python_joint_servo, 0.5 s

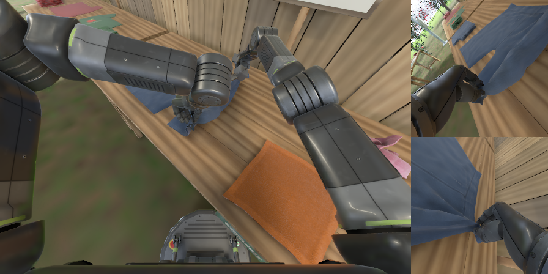R joints 97 0 -40 6 44 -53 -30, 796 -182 870, 12 -23 -97, 88 47 0, 0, tips 17 39 124, 18 57 125, 3 50 127, -12 47 122, -28 49 109. L joints 120 14 -102 110 79 -100 129, 459 38 918, -1 0 -100, -80 -59 1, 0, tips 15 -42 125, 22 -56 126, 5 -55 126, -12 -47 121, -28 -49 109. Torso joints 192. Base. Head 0 47. Camera 147 0 1263, 56 0 -83, 0 -100 0
right.servo_j([1.684, -0.007, -0.702, 0.103, 0.765, -0.922, -0.522])
right.gripper.move(0.000)
right.move_thumb(0.017, 0.039, 0.124)
right.move_index(0.018, 0.057, 0.125)
right.move_middle(0.003, 0.050, 0.127)
right.move_ring(-0.012, 0.047, 0.122)
right.move_little(-0.028, 0.049, 0.109)
left.servo_j([2.094, 0.247, -1.786, 1.923, 1.381, -1.753, 2.249])
left.gripper.move(0.000)
left.move_thumb(0.015, -0.042, 0.125)
left.move_index(0.022, -0.056, 0.126)
left.move_middle(0.005, -0.055, 0.126)
left.move_ring(-0.012, -0.047, 0.121)
left.move_little(-0.028, -0.049, 0.109)
torso.move(0.192)
base.move(0.000, 0.000, 0.000)
head.move(-0.001, 0.822)

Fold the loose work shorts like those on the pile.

right.servo_j([1.684, -0.010, -0.704, 0.102, 0.762, -0.921, -0.518])
right.move_thumb(0.021, 0.077, 0.102)
right.move_index(0.020, 0.037, 0.116)
right.move_middle(0.006, 0.036, 0.119)
right.move_little(-0.028, 0.050, 0.109)
left.servo_j([2.094, 0.252, -1.786, 1.926, 1.380, -1.750, 2.247])
left.move_thumb(0.021, -0.083, 0.101)
left.move_index(0.019, -0.032, 0.115)
left.move_middle(0.005, -0.042, 0.120)
left.move_ring(-0.012, -0.048, 0.122)
base.move(0.010, 0.024, -0.019)
head.move(0.001, 0.821)
